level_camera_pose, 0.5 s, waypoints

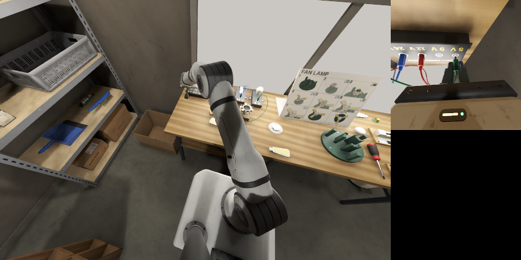R -35 641 786, 6 73 68, -100 0 9, 11. Base. Camera 707, 0 85 53, 100 0 0
R491660447506573568400500509011 B500500500

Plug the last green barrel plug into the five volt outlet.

R492663447506573568400500509000
